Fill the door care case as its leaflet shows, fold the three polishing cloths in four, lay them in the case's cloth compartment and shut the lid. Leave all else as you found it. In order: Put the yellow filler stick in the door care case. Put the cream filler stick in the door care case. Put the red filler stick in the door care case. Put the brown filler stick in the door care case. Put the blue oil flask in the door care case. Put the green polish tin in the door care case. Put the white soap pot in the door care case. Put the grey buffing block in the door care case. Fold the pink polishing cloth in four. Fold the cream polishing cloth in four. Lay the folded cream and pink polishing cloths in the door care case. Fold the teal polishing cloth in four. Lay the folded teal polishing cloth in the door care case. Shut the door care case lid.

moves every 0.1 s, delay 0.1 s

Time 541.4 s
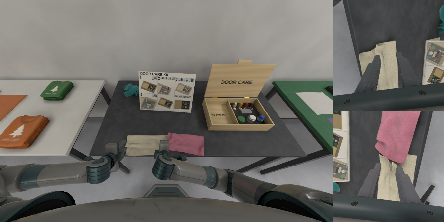C552 R497672319500579561495561421035e574653267 L437672319500576565496435576037e354609263 E500552

R498501507482499500500 L499502508479501501500
R496502506483498500500e498483541 L499503506481501501503
R497504505483498500500e509472558 L500504505481501500500
R500504507482499499500e510470559 L499504505480501500500
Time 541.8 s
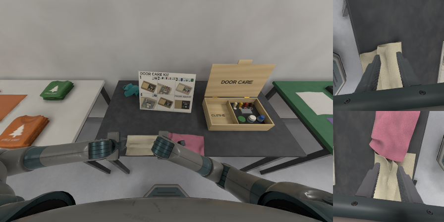C552 R496672322500591541497541409039e569650274 L436673323500590545498456590039e355603272 E500552

R501505507480500500503e503476544 L500504507479501500500
R499504506479499500500e497482532 L499504507478501500500
R498503505480499500500e496483527 L499503505479501500504
R498502504482499500500e497482526 L499502504481501501500
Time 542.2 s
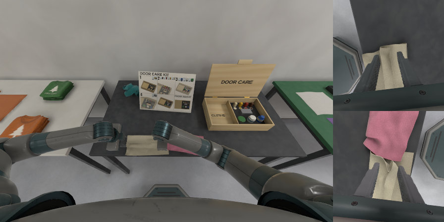C553 R495674324500598521498521402042e571642291 L435675325500598522499478598040e357599280 E500552

R499501503485499501500e500483524 L500501504485501501500
R499500502490499501500e502486519 L501500503489501500500
hold
R501499500498500500500
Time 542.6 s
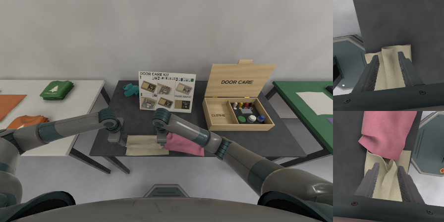C553 R495675326500600502499502400042e570636298 L435676326500600502500498600044e360598287 E500552

R501499499
hold
hold
hold
